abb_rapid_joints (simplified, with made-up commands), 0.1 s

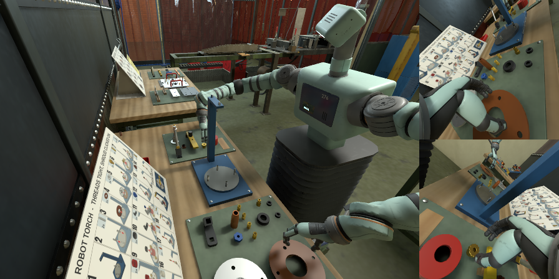R joints 44 62 -35 91 117 -75 -27, 518 -262 66, 0 0 -100, 33 94 0, 37, tips 13 14 104, 20 64 105, 5 64 105. L joints 67 101 -92 116 105 -17 -14, 426 370 67, 1 0 -100, -80 60 -1, 57, tips 13 -5 104, 20 -74 105, 6 -74 105. Torso joints 212. Base. Camera 781 569 624, -28 -79 -55, -95 32 1
T_ROB_R: MoveAbsJ [44.1,61.8,-34.8,90.6,116.9,-75.2,-27.2], v10, fine, tool0;
T_ROB_R: g_MoveTo 37.0;
T_ROB_R: Set_thumb [12.7,14.4,104.3];
T_ROB_R: Set_index [19.7,64.1,105.4];
T_ROB_R: Set_middle [5.4,63.9,105.2];
T_ROB_L: MoveAbsJ [67.4,101.4,-91.9,116.2,105.4,-17.5,-14.2], v10, fine, tool0;
T_ROB_L: g_MoveTo 56.9;
T_ROB_L: Set_thumb [12.6,-4.6,104.2];
T_ROB_L: Set_index [20.3,-74.3,105.2];
T_ROB_L: Set_middle [5.6,-73.8,105.0];
Set_torso [212.0];
Set_base [0.0,0.0,0.0];

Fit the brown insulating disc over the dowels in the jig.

T_ROB_R: MoveAbsJ [44.1,61.8,-34.8,90.7,116.9,-75.2,-27.1], v10, fine, tool0;
T_ROB_R: g_MoveTo 36.9;
T_ROB_R: Set_thumb [12.8,15.2,104.6];
T_ROB_R: Set_index [19.7,64.2,105.4];
T_ROB_R: Set_middle [5.4,63.7,105.3];
T_ROB_L: MoveAbsJ [59.6,104.1,-86.0,110.2,138.7,-23.4,-50.1], v400, fine, tool0;
T_ROB_L: g_MoveTo 57.0;
T_ROB_L: Set_thumb [12.6,-5.3,104.1];
T_ROB_L: Set_index [20.4,-74.5,105.2];
T_ROB_L: Set_middle [5.6,-74.0,105.0];
Set_base [0.1,-0.2,0.0];
